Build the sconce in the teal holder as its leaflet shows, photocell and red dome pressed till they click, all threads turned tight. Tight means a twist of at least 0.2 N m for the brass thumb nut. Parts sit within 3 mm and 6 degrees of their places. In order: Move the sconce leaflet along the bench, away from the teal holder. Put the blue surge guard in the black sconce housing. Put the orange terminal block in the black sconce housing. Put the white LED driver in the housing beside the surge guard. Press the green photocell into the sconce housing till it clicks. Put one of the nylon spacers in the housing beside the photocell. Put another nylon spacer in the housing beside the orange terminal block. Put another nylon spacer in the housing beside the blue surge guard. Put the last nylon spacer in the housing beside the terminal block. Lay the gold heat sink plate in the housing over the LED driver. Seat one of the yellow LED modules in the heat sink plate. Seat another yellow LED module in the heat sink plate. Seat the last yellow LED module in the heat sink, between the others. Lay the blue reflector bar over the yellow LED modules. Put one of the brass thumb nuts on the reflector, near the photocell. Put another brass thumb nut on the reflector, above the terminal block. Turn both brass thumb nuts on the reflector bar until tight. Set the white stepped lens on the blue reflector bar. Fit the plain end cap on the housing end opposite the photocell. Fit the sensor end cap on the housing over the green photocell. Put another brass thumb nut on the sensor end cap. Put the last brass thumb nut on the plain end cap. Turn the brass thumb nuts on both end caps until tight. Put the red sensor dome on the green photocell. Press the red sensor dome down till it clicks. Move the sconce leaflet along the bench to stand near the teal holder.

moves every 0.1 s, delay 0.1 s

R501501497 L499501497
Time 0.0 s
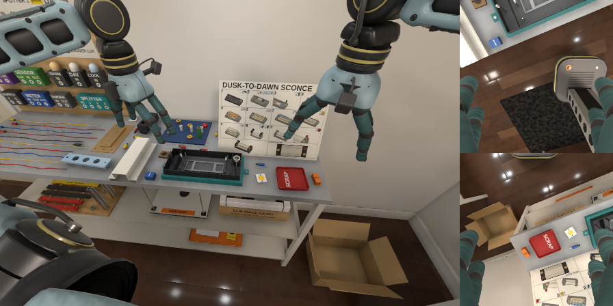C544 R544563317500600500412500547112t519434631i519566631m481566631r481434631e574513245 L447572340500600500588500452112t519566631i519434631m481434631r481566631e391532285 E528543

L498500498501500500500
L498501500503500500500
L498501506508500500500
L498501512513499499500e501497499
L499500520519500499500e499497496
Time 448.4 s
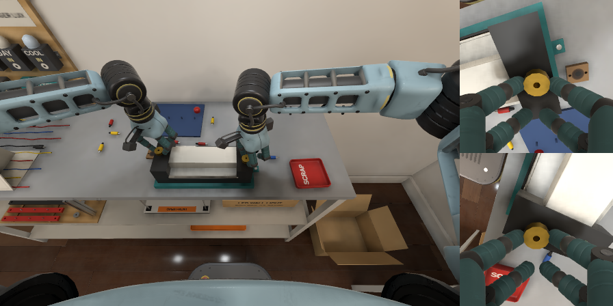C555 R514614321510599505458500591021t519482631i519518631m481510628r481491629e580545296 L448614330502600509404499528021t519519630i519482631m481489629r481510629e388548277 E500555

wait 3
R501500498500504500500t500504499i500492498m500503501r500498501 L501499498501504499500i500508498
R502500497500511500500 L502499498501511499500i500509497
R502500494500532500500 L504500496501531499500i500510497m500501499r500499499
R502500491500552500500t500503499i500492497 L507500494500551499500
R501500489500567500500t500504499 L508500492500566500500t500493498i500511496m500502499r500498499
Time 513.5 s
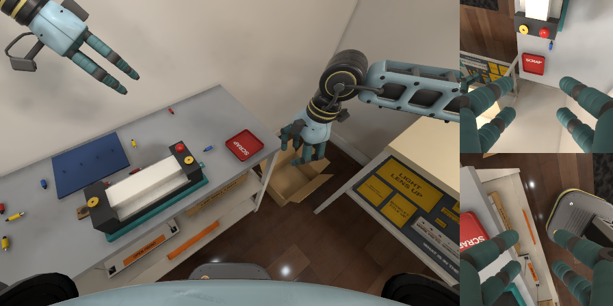C555 R541606317490599496534500406034t519475631i519525631m481525631r481475630e609544275 L443560331550586508440528575045t519530631i519470631m481470631r481530631e380541265 E500555

B466545500
B463548500
B461551500
B460553500
B458555500
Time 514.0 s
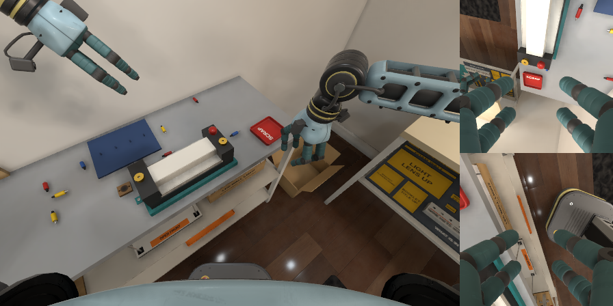C555 R541606316490599496534500406034t519475631i519525631m481525631r481475630e609544274 L443560331550586508440528575045t519530631i519470631m481470631r481530631e380541264 E500555

B457557500
B456558500
B455559500
B454561500
B453562500
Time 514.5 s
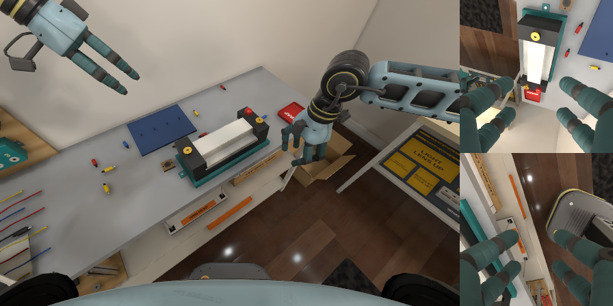C555 R542606316490599496534500406034t519475631i519525631m481525631r481475630e611544273 L444560330551586508440528575045t519530631i519470631m481470631r481530631e381541264 E500555

B453562501
B453562501
B453562500
B453562500
B454562500
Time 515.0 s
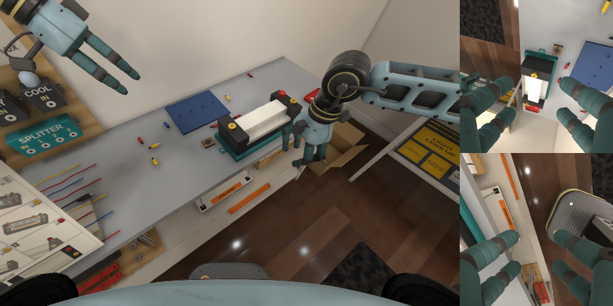C555 R542606316490599496534500406034t519475631i519525631m481525631r481475630e611544273 L444560330551586508440528575045t519530631i519470631m481470631r481530631e382541264 E500555

B455561500
B455560500
B456558500
B458556500
B459555500
